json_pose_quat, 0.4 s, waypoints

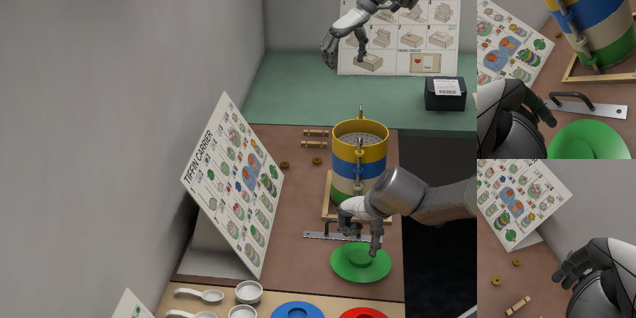R 607 -285 264, 0 0 -100, 90 43 0, 71, tips 12 8 134, 25 95 135, 7 95 135, -11 95 131. L 544 256 68, 0 0 -100, -72 70 0, 46, tips 12 -8 134, 16 -94 136, 6 -47 80, -11 -43 71. Base. Camera 539 1319 950, 21 -82 -53, -98 -20 -7
{"right": {"position": [0.607, -0.285, 0.264], "rotation": [0.000, -0.534, -0.845, -0.001], "gripper": 0.071, "thumb": [0.012, 0.008, 0.134], "index": [0.025, 0.095, 0.135], "middle": [0.007, 0.095, 0.135], "ring": [-0.011, 0.095, 0.131]}, "left": {"position": [0.544, 0.256, 0.068], "rotation": [0.000, 0.390, -0.921, 0.001], "gripper": 0.046, "thumb": [0.012, -0.008, 0.134], "index": [0.016, -0.094, 0.136], "middle": [0.006, -0.047, 0.080], "ring": [-0.011, -0.043, 0.071]}, "base": [0.000, 0.000, 0.000]}

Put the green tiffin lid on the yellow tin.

{"right": {"thumb": [0.012, 0.007, 0.134], "ring": [-0.011, 0.096, 0.131]}, "left": {"position": [0.543, 0.256, 0.047], "rotation": [0.001, 0.381, -0.925, 0.001], "thumb": [0.012, -0.010, 0.134], "index": [0.016, -0.093, 0.136], "ring": [-0.011, -0.044, 0.070]}}
